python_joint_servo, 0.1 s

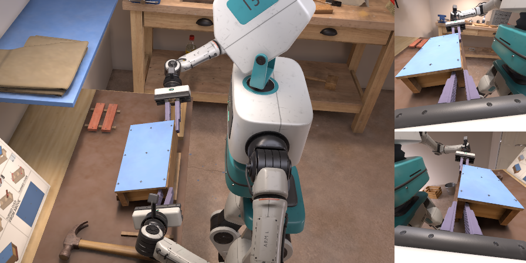R joints 23 76 -43 116 -38 59 -76, 321 -144 961, -10 93 -36, 97 1 -23, 20. L joints 0 67 -13 118 130 -66 -66, 318 151 963, -8 -92 -37, -97 -1 23, 20. Torso joints 371. Base. Camera 250 1005 1974, -1 -75 -66, -100 -4 6
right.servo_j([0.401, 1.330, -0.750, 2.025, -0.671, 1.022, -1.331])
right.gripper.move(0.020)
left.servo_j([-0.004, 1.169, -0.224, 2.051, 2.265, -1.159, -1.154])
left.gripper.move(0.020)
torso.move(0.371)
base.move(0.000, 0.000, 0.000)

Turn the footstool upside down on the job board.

right.servo_j([0.488, 1.285, -0.759, 1.995, -0.667, 1.106, -1.127])
right.gripper.move(0.000)
left.servo_j([0.116, 1.163, -0.274, 2.002, 2.320, -1.251, -1.009])
left.gripper.move(0.000)
